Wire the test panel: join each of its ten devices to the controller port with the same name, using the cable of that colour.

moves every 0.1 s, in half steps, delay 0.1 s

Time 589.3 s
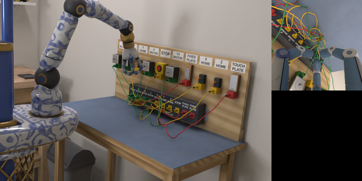C513 R502582702522597514412513546017t500483632i514508632m485509633e434500638

B499446500
B499449500
B499454500
B500460499
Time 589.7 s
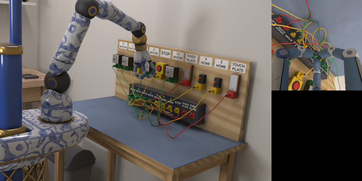C513 R518582685522597514412513546017t500483632i514508632m485509633e449500620

B500465500
B500472500
B499479500
B499486500
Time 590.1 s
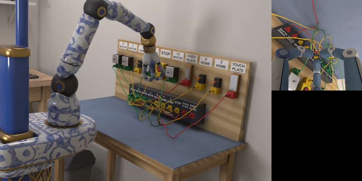C513 R529582672522597514412513546017t500483632i514508632m485509633e459500609

B500493500
hold
hold
hold
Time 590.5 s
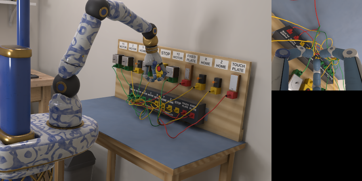C513 R530582671522597514412513546017t500483632i514508632m485509633e462500606

hold
hold
hold
R513498494
R526498489
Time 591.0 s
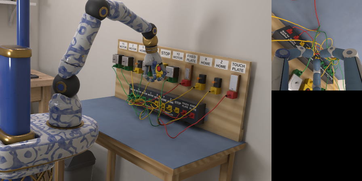C513 R530582671522597514412513546017t500483632i514508632m485509633e462500606

R540496485
R551496480
R566494473
R576494472
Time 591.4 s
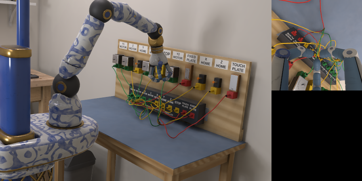C513 R537581668522597514412513546017t500483632i514508632m485509633e467503604

R590496478
R595500491
R589508511
R576512528
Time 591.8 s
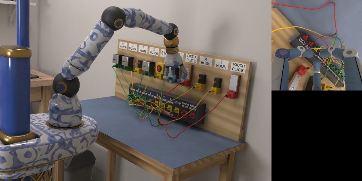C513 R554580663521597514412512546017t500483632i514508632m485509633e481510604

R561514538
R545514538
R532510532
R521506522
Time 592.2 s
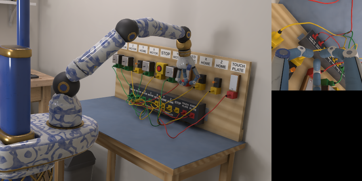C513 R570583669521597514412512546017t500483632i514508632m485509633e493521611

R512504512
hold
hold
hold
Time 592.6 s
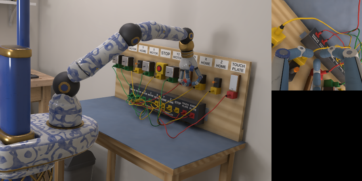C513 R574584672522597514412513546017t500483632i514508632m485509633e496524614

R505506504
R510514508
R514520510
R514520510
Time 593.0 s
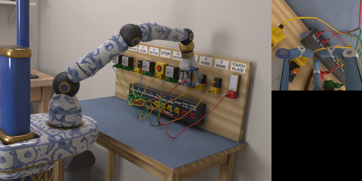C513 R575585673522597514412513546017t500483632i514508632m485509633e497525615

R511518510
R509512506
R504506502
hold
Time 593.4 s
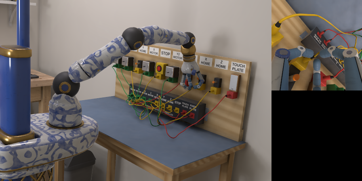C513 R577589675522597514412513546017t500483632i514508632m485509633e499529617

hold
hold
Rt500505500i496498500m504497500
hold
Ri496498500m505497499
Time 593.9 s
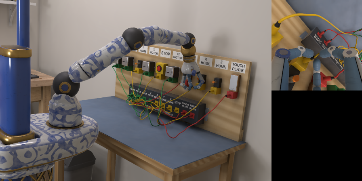C513 R577589675522597514412513546016t500484632i514508632m486508633e499529617

Rt500504500i496497500m505497500
Rt500504501i495497500m505498500
Rt500504500i495497499m504498500
Rt500499500i494496499m500500499
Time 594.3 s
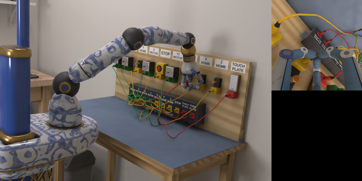C513 R577589675522597514412513546006t500490633i511506635m491505633e499529617

Rt500501499i496498497m502499498
Rt500504497i493496494m506496496
Rt500507496i490494491m509495494
Rt500508495i488493490m510494493
Rt500506497i491495493m507495495
Rt500504498i494496495m504497497
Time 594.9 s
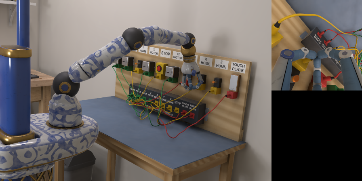C513 R577589675522597514412513546001t500491632i508505634m495505631e499529617

hold
Ri495497495m502497498
Ri494496495m502496498
hold
R504498502
R508498505
R510498508
R511498510
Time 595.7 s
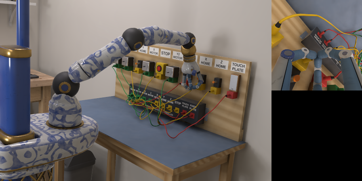C513 R577589675522597514412513546001t500491632i509505634m496506631e499529618

R512502512
R514504515
R515504517
R513502518
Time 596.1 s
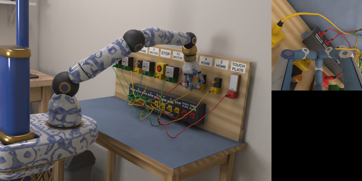C513 R579589676522597514412513546002t500492632i510505635m498508630e500531619

R512500519
R513498518t500504498i490496493m499493499
Rt500503498i491497494m498493500
R515500517
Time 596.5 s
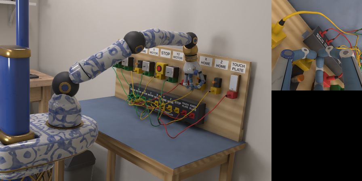C513 R580589676521597514412513547004t500491632i512505635m500509629e501533621

hold
R514502519
R512502519
R506502513
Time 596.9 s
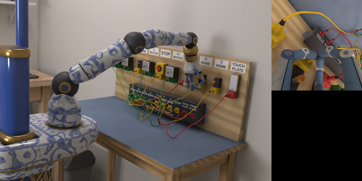C513 R580589676521597514412513547004t500492632i512505635m500509629e502533621

R501500509
R498500504
R495500503
hold
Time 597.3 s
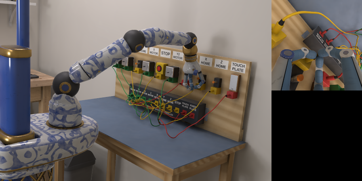C513 R579589676522597514412513546004t500490633i512505635m498507630e500531620

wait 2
Rm500497500
Rt500500499i496500496m495500501
Rt500495500i501502497m491502502
Rt500494500i503503498m489503503
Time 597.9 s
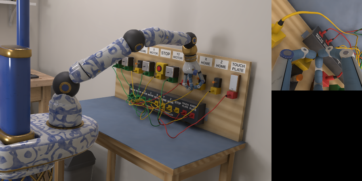C513 R579589676522597514412513546005t500489633i512506635m497507630e500531619

Rt500494500i502503498m490501502
Rt500496500i501502498m494500501
Rt500499500
hold
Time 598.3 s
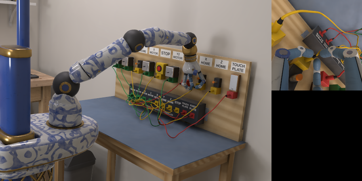C513 R579589677522597514412513546018t500483632i515509632m485508633e500531619

Ri500500501
hold
Rm501500500
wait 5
R492492491
R482484483
R470478471
